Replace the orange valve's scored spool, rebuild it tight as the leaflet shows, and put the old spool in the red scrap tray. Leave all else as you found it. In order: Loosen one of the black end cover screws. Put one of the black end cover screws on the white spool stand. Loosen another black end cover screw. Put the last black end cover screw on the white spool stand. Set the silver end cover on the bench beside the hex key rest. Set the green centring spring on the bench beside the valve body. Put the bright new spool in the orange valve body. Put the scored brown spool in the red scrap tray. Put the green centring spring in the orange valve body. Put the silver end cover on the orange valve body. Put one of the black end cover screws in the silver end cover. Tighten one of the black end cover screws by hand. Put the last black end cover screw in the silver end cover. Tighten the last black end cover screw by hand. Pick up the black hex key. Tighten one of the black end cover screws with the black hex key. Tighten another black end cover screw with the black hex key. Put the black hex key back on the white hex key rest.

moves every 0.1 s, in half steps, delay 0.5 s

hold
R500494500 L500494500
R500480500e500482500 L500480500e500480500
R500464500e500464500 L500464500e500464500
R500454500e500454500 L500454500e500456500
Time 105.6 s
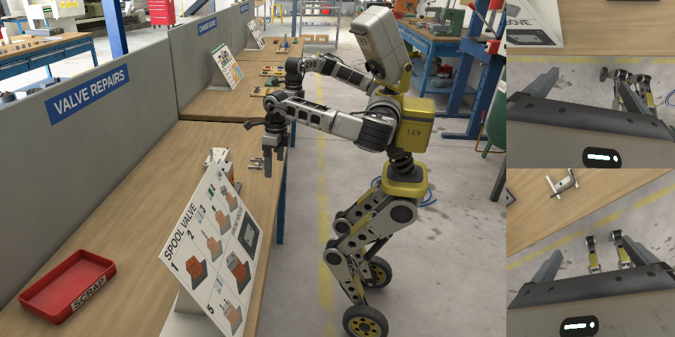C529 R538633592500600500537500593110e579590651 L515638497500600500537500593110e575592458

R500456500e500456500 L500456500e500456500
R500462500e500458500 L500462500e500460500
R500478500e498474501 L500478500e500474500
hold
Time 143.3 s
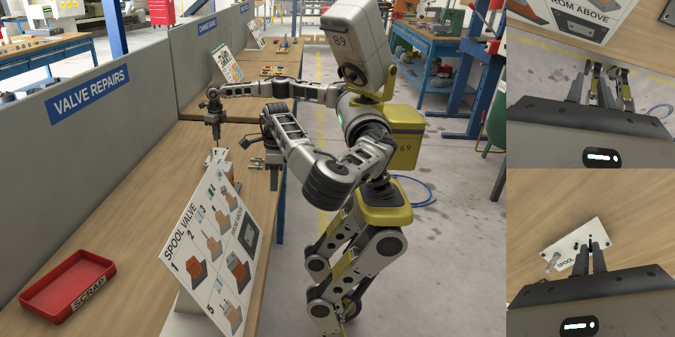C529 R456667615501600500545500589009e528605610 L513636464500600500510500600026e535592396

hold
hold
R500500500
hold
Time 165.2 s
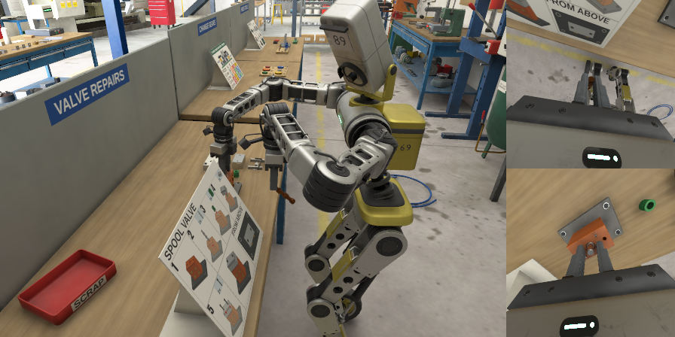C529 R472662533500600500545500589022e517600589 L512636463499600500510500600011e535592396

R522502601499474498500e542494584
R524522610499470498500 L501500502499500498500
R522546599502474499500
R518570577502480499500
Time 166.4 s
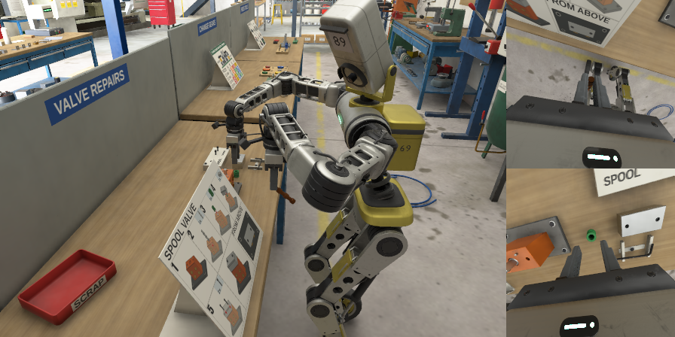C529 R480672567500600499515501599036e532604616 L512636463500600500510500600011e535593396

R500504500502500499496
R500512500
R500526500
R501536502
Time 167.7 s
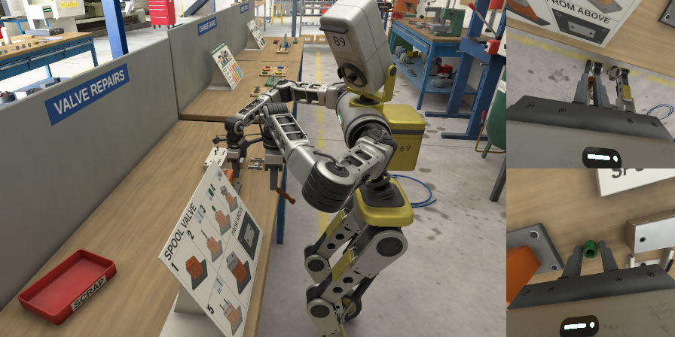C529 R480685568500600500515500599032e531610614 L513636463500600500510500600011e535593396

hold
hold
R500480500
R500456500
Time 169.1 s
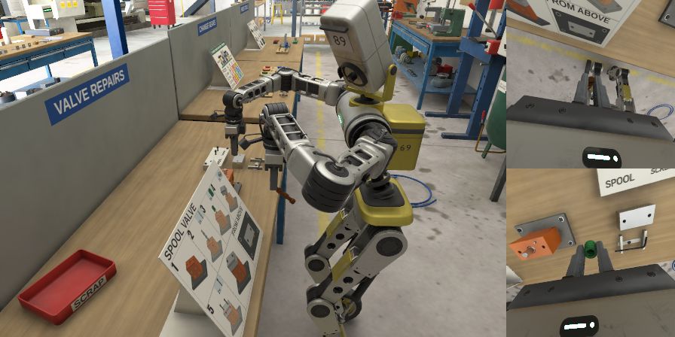C529 R478654561500600500515500599022e529595612 L513636464500600500510500600011e535593396

R490522454
R494526479
R498518494
hold
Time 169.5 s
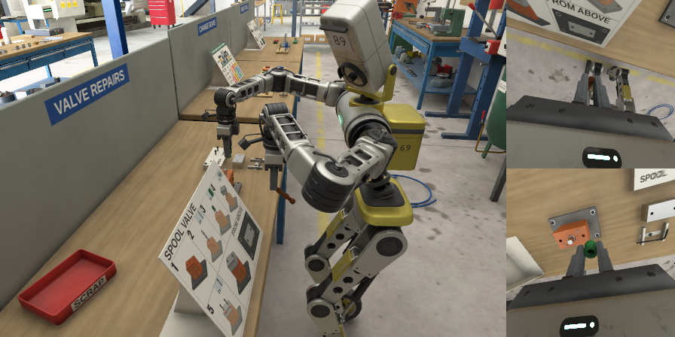C529 R473650540501600501515499599022e519594594 L512636463500600500510500600011e535593396

hold
hold
R500506503
R500514503
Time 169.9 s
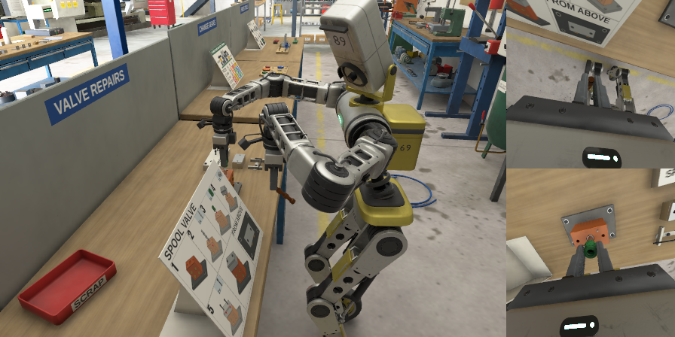C529 R472654533500600500515500599022e517596589 L512636463500600500510500600011e535593396

R500528500500500503500
R500536500
R500532500
R500520500
R500508500
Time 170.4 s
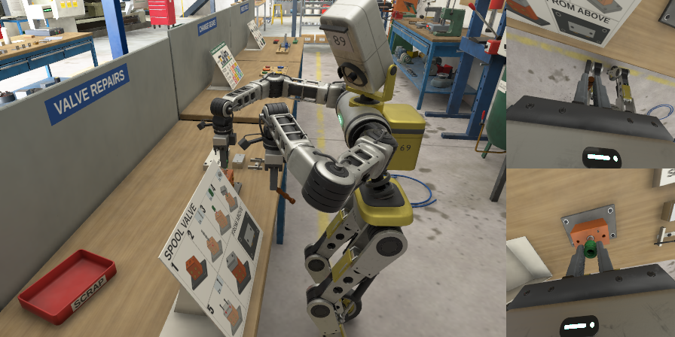C529 R472655533500600500515500599022e517597589 L513636463500600500510500600011e535593396

hold
hold
R500502500500500500512
hold
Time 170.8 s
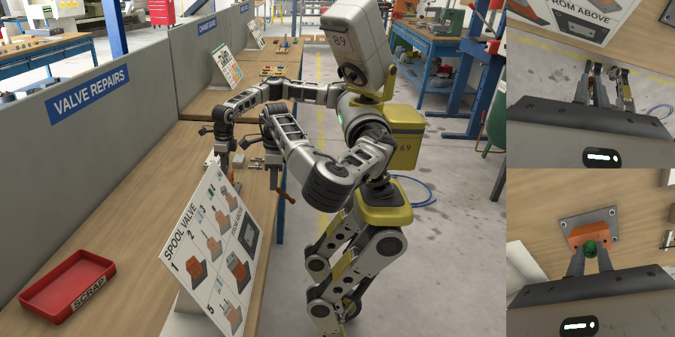C529 R472662533499600500515500599022e517600589 L512636463500600500510500600011e535593396

R500502500
hold
R500488500
R500468500
R500448507500500500540e502464503
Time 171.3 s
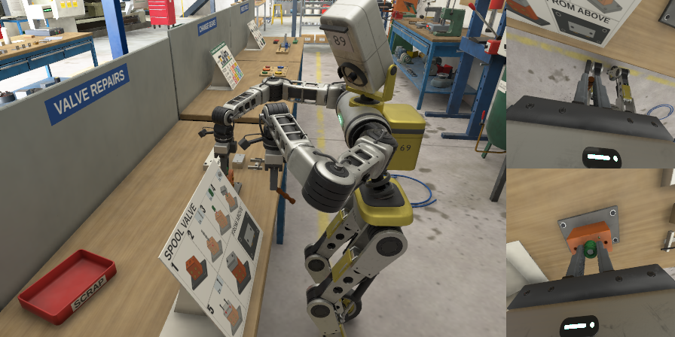C529 R472662533499600500515500599034e517600589 L513636463500600500510500600011e535593396

R503434520499500498540e507462515
R507444545499500498540e515472536
R513472576500500500527
R516492601
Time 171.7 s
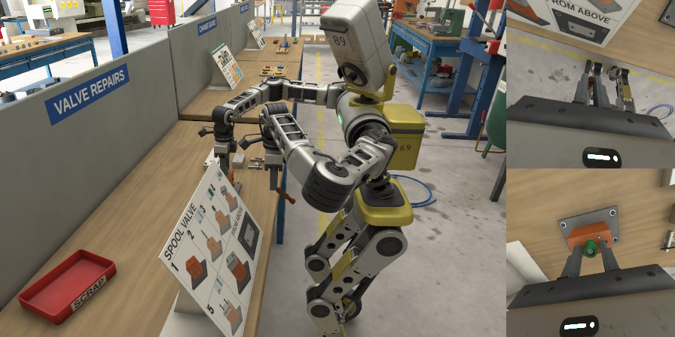C529 R472660533499600500515500599034e517599589 L512636463500600500510500600011e535593396

R516498616
R518500622
R519500624
R518506622
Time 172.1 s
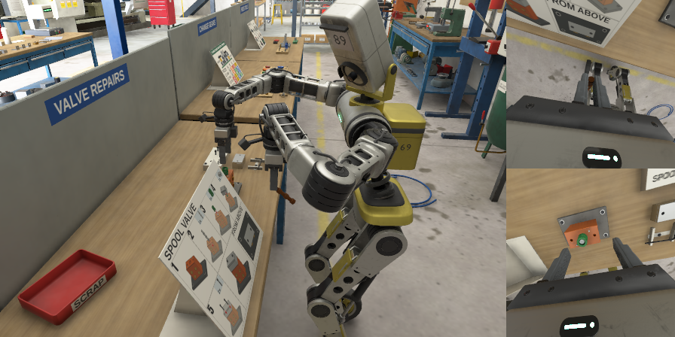C529 R473649543499600500515500599096e521593598 L513636463500600500510500600011e535593396

R517518618
R516540601
R511564577e533522530
R506582551502500499500e517524515
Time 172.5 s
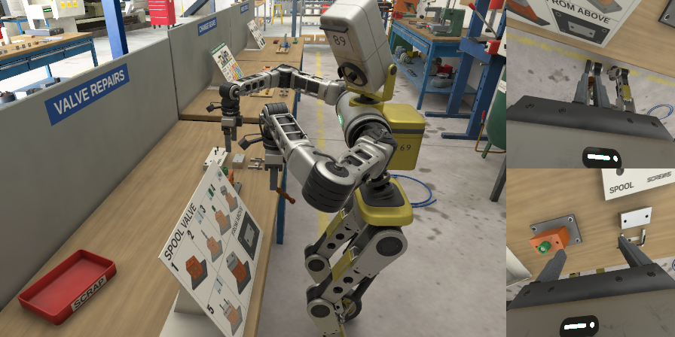C529 R477649569499600500515501599096e533594616 L512636463500600500510500600011e535593396

R504588525
R502578509
R500556503
R500532500
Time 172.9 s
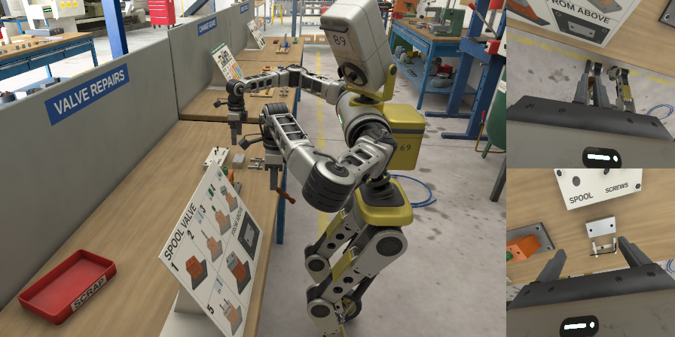C529 R481657590499600500515501599096e544598626 L513636463500600500510500600011e535593396

hold
R500502500
hold
hold
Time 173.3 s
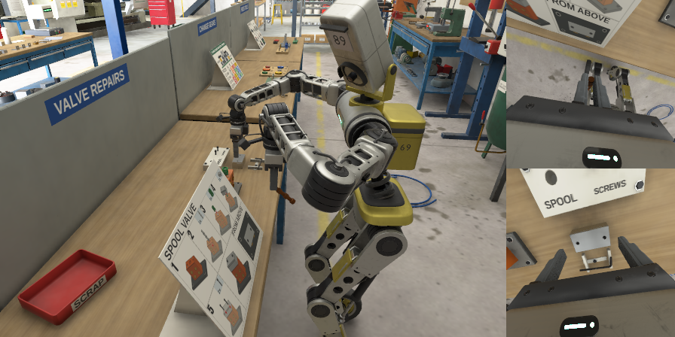C529 R481673594500600500515500599096e544604627 L513636463500600500510500600011e535593396

R500506500500502500496
R498514501
R498528501
R500536500
R500532500
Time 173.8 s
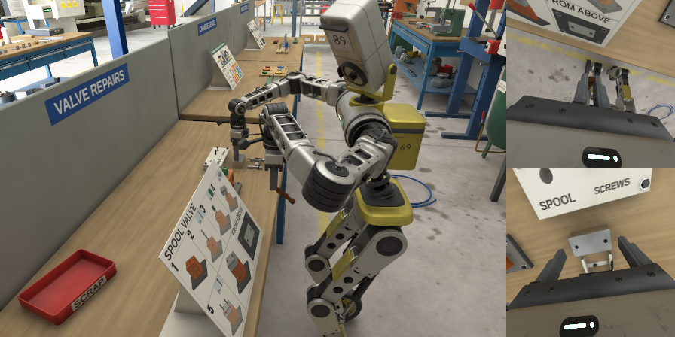C529 R482675594500600500515500599096e544605627 L512636463500600500510500600011e535593396

R500520500
R500508500500500500500
hold
hold
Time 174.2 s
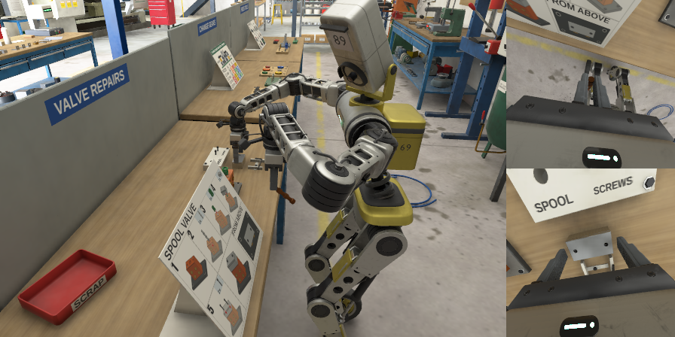C529 R481680594500600500516500599092e543607626 L512636463500600500510500600011e535593396

R500500500500500500470
hold
hold
hold
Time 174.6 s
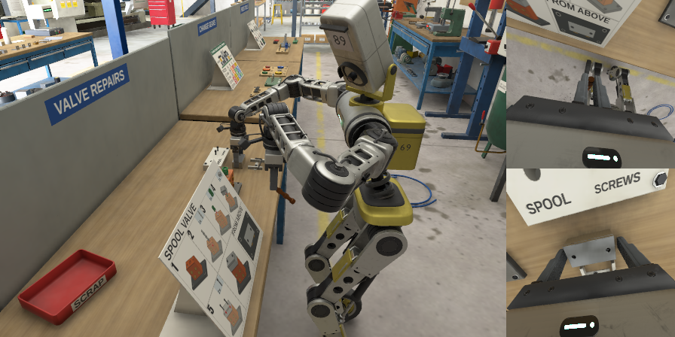C529 R481683594500600500516500599092e543608626 L512636463500600500510500600011e535593396

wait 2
R500476500
R500448500
R498410497
R498384491
R495374471e491446492
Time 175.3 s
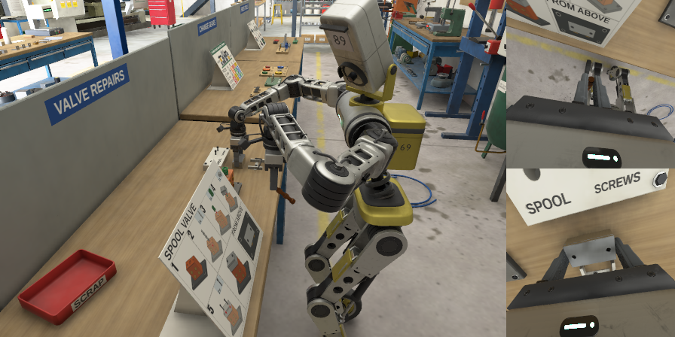C529 R481683594500600500516500599080e543608626 L513636463500600500510500600011e535593396

R492386443
R486420410
R481454386
R480480372
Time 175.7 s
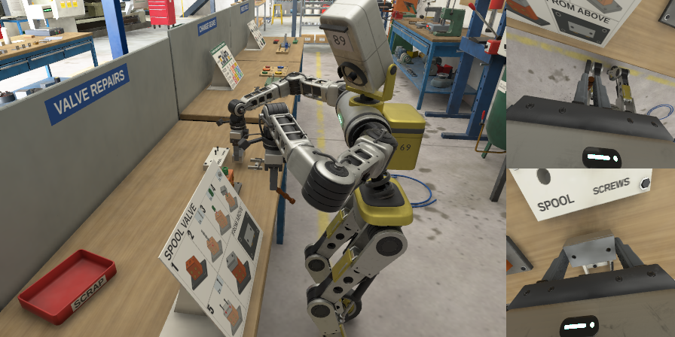C529 R481669594500600500516500599080e545602627 L512636463500600500510500600011e535593396

R480492369
R480498369
R480498372
R484500387e458492412
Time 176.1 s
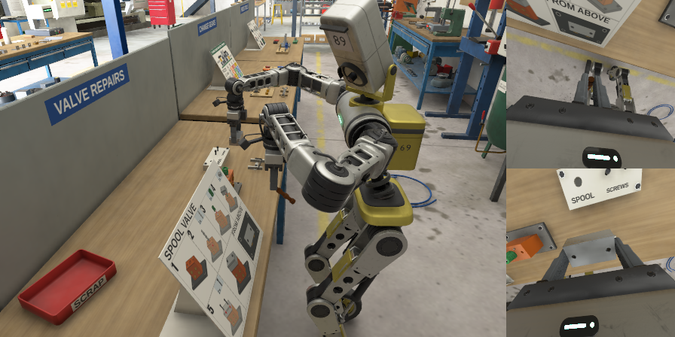C529 R479649579500600500516500599080e536594619 L513636463500600500510500600011e535593396

R487506407 Le503494498
R491516442
R497528472
R497520492
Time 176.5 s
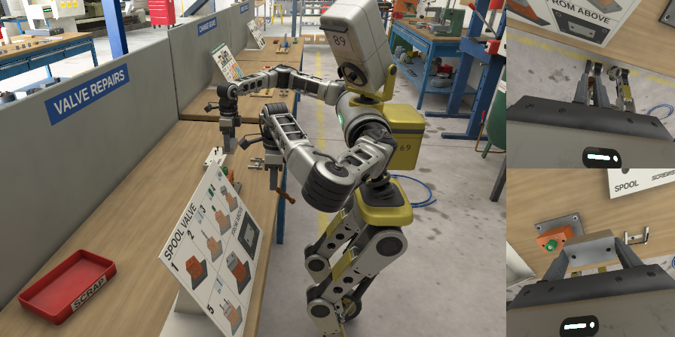C529 R474647551500600501516499599080e522593600 L512636463500600500510500600011e535593396

R499506498
hold
hold
R503504500500498500500
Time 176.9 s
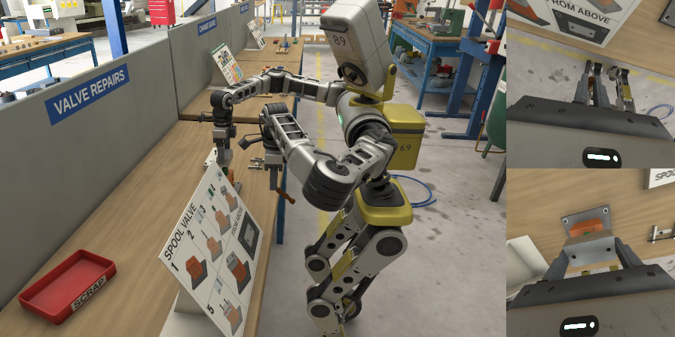C529 R472649534500600500516499599080e518593589 L512636463500600500510500600011e535592396

R506510501498498501500
R503514500
R500516500
R500522500
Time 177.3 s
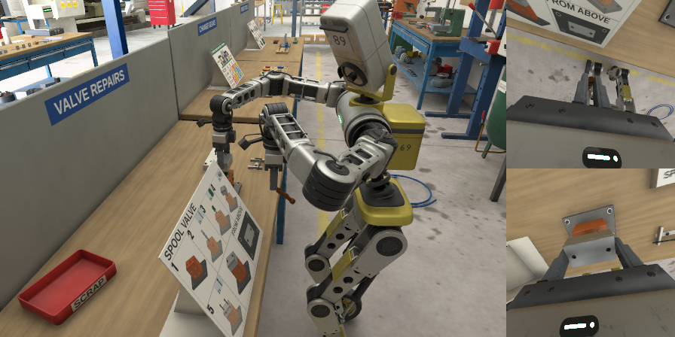C529 R471652533500600500516500599080e517594589 L512636463500600500510500600011e535592396

R500526500
R501524502
R500516500
R500508500
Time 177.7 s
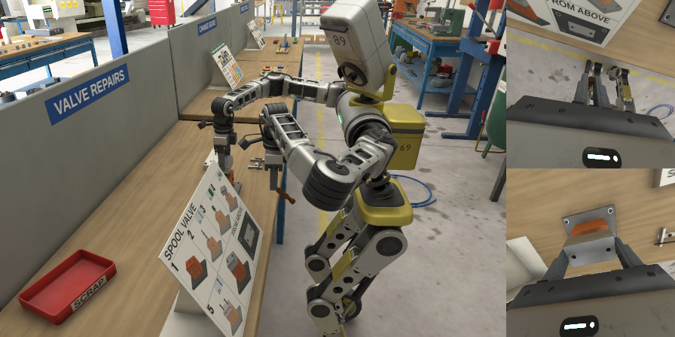C529 R472655533499600499515501599080e517596589 L512636463500600500510500600011e535592396

hold
hold
R503502500500500500514
hold
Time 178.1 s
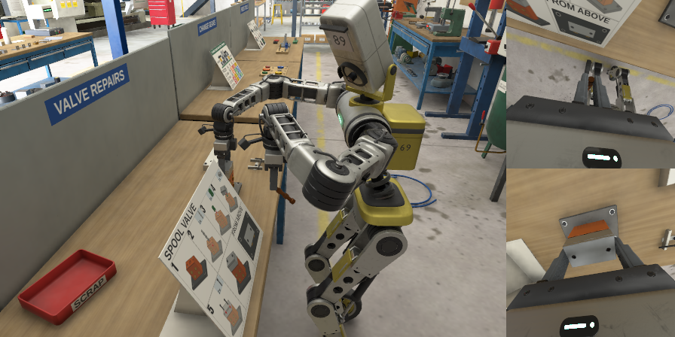C529 R472660533499600499515501599080e517598589 L512636463500600500510500600011e535592396

R500502500
hold
R500488500
R500468500
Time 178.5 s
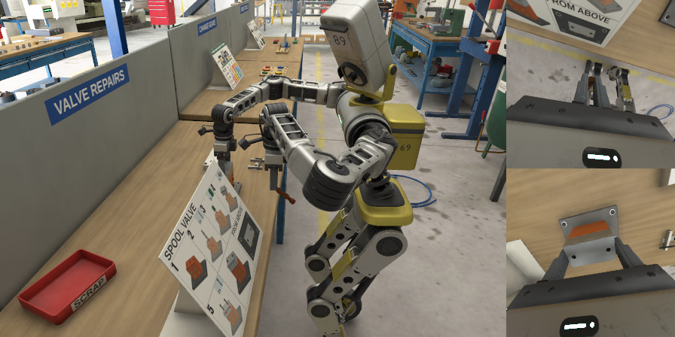C529 R472661533500600500515500599094e517598589 L512636463500600500510500600011e535592396

R497442510500500500460
R494420525500502500460
R486424551500506500460
R479452584500512500464
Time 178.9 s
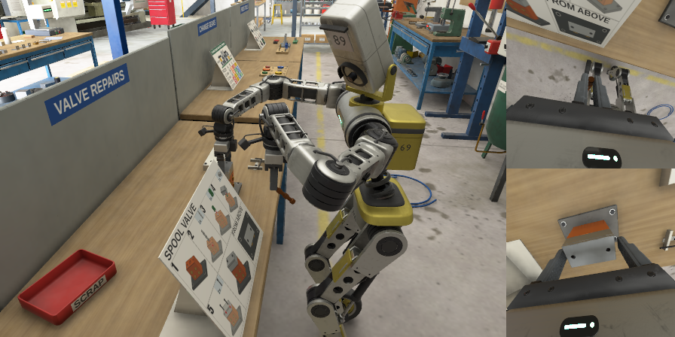C529 R472660533500600500515500599094e517598589 L512636463500600500510500600011e535592396

R473480606500514500500
R471496617499514498500
R471500620502514499500
R469502621502516499500
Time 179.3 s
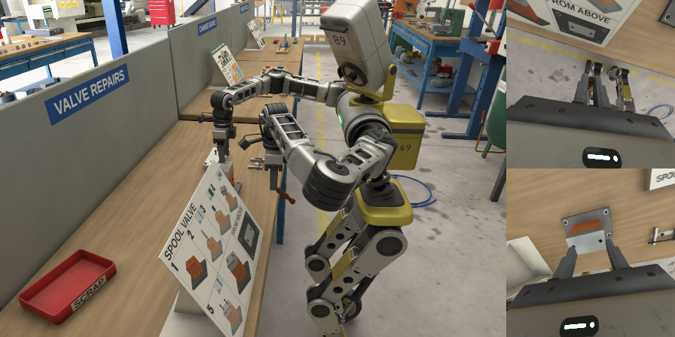C529 R470645539499600500517500598034e519592593 L513636463500600500510500600011e535592396

R468502620500516500500
R469502621500516500500
R471510617502514499500
R473526609502512499500
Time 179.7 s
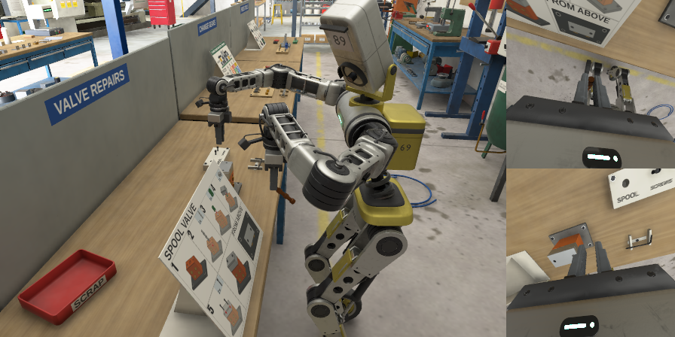C529 R465643564500600499528501596018e525592604 L513636463500600500510500600011e535592396

R477548588501510502500
R484570565501508502500
R490584540501506502500
R493588518
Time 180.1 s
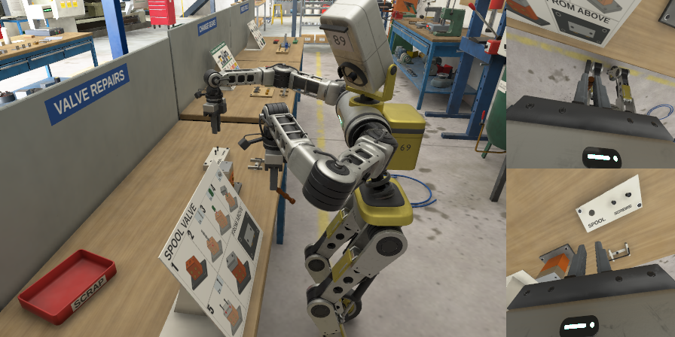C529 R459644590500600499539501592018e528594609 L513636463500600500510500600011e535592396

R496576505
R498554501
R500532500
hold
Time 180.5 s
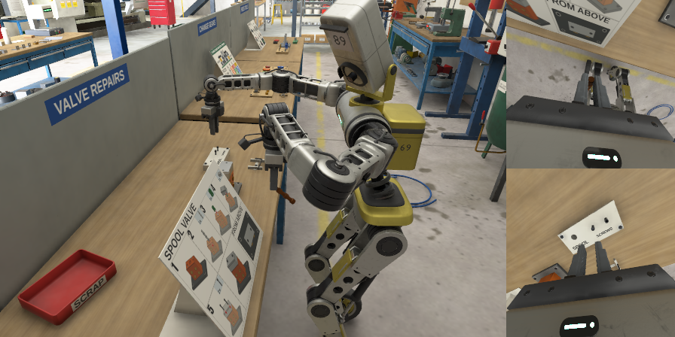C529 R455658605500600499544501590018e527601609 L513636463500600500510500600011e535592396

hold
R500500500
hold
R502504499500500500497
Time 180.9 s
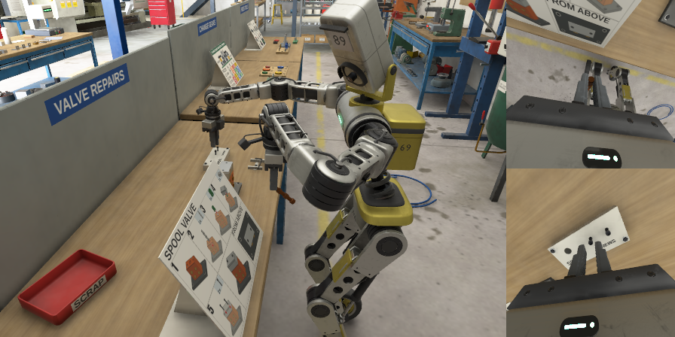C529 R455670606500600500545500589018e526607608 L512636463500600500510500600011e535592396

R503508498502502499497
R502514499
R500518500
R500520500
R500518500
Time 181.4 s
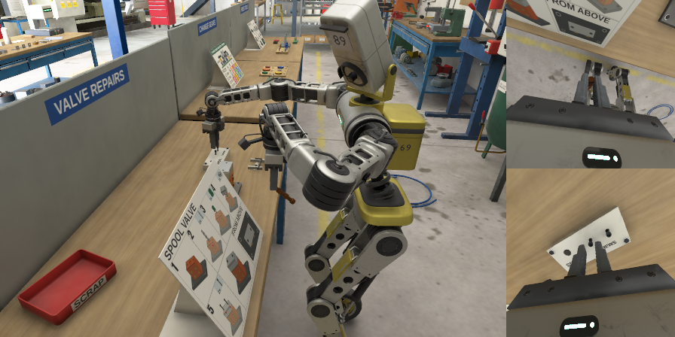C529 R455671605500600500545500590016e527607608 L512636463500600500510500600011e535592396

R500512500
hold
hold
R500500500500500500485
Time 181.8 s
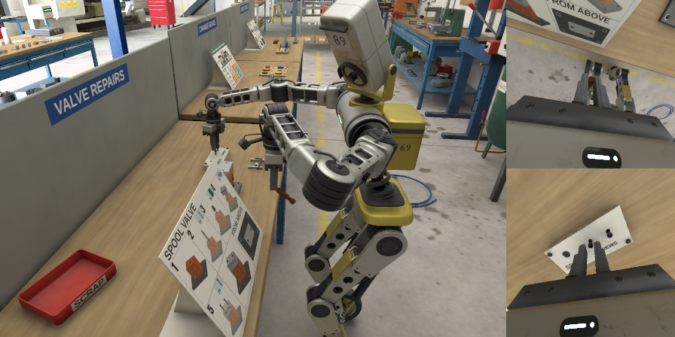C529 R455674605500600500545499589015e526609608 L512636463500600500510500600011e535592396

hold
hold
hold
hold
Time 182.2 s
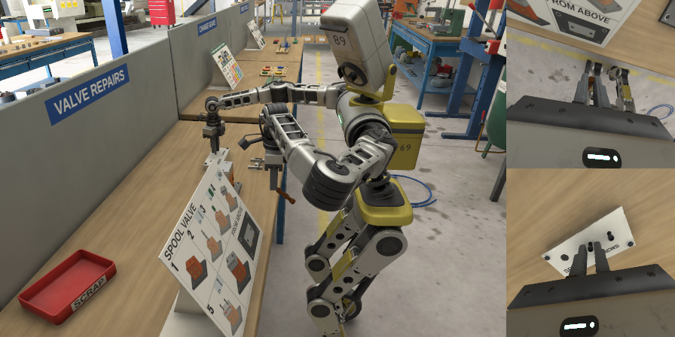C529 R455676605500600500545499589015e526609608 L512636463500600500510500600011e535592396

hold
R500478500
R500452500
R500420497
R502396493e502442506
R506384478499496498500
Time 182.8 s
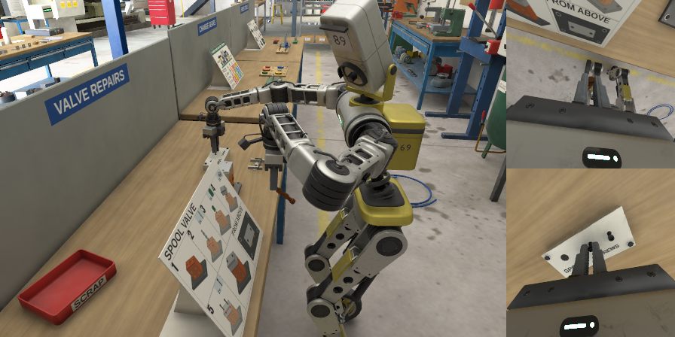C529 R455676605500600500545499589009e526609607 L513636463500600500510500600011e535592396

R511388459499494498500
R519406433500492500500
R525428411500488500500
R531454393499486498500
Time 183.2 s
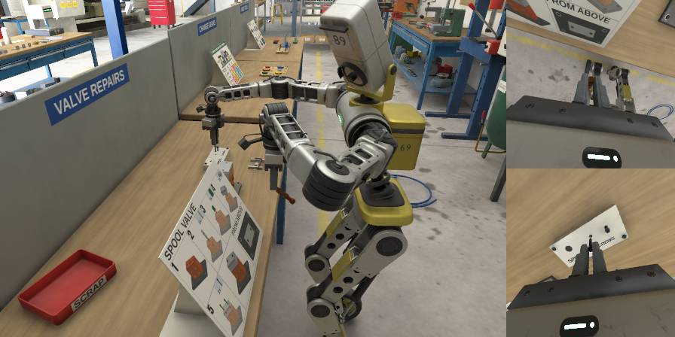C529 R455660605500600500545500589009e527601609 L512636463500600500510500600011e535592396

R534476383499484498500
R533492382500484500500
R533496379500484500500
R535498380499484498500
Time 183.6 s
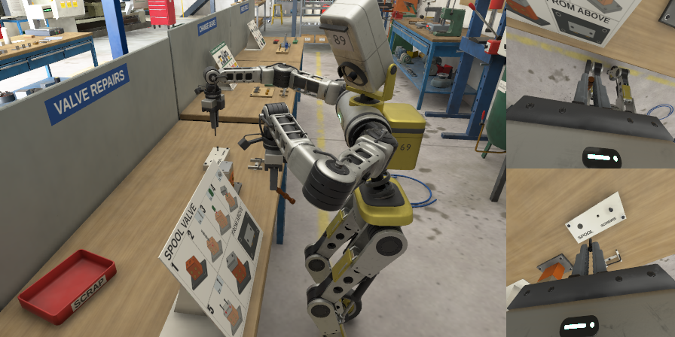C529 R459640591500600500539500592009e528591610 L513636463500600500510500600011e535592396

R534498386499486498500
R529502400499488498500
R522508420498488501500e484496462
R514520449e490500477
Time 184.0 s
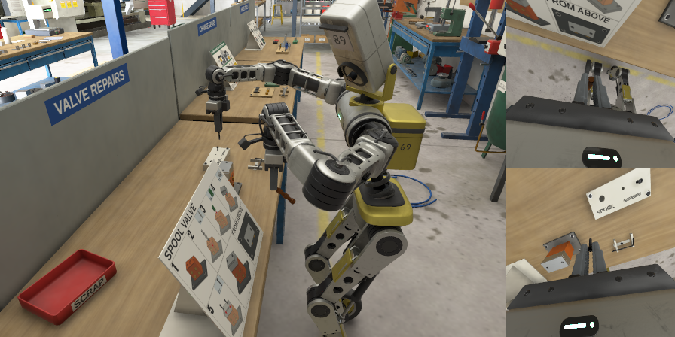C529 R466636565500600501528499596009e525589605 L513636463500600500510500600011e535592396

R507526477
R502520493499498498500
hold
R500500500500500500500
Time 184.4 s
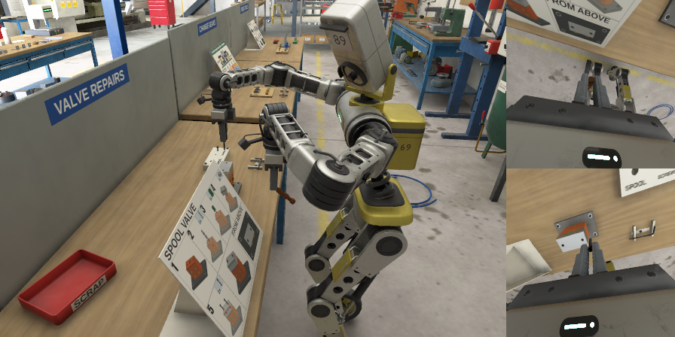C529 R472637544500600501519499598009e521588595 L513636463500600500510500600011e535592396

hold
hold
R500506503
R500516503
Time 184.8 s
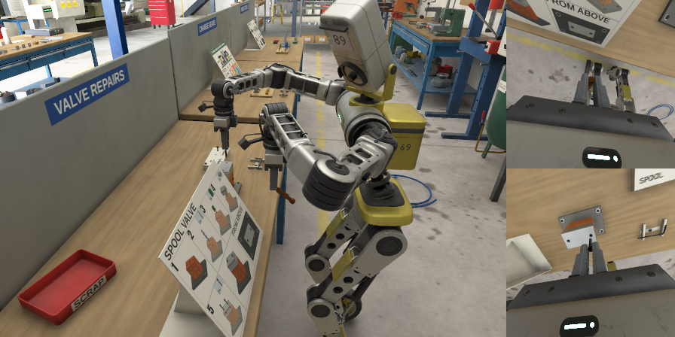C529 R472641540501600500517500599009e520589594 L512636463500600500510500600011e535592396

R501534502
R501548502
R500552500
R500548500
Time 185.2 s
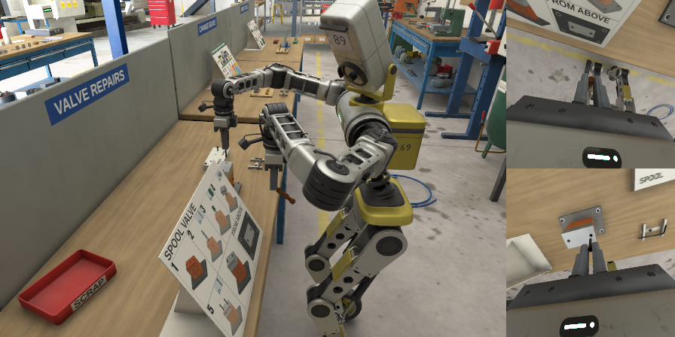C529 R473641540500600500517500599009e520589594 L513636463500600500510500600011e535592396

R500536500
R500522500
hold
hold
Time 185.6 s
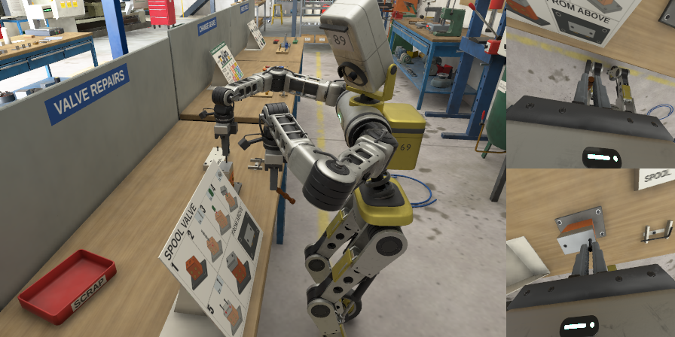C529 R473650541501600500517500598009e520594595 L512636463500600500510500600011e535592396

hold
R500504503500516500500
R500504503500532500500
R500504503502540499500
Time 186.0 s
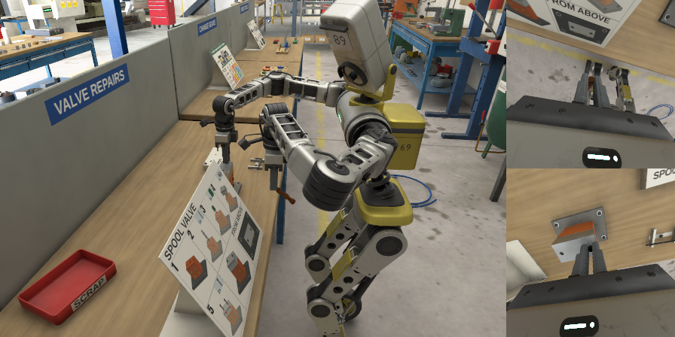C529 R473655540500600500517500599009e520596595 L513636463500600500510500600011e535592396

R500504503502538499510
R500504503500524500504
R498502501
R494498502501502502500
R488498504
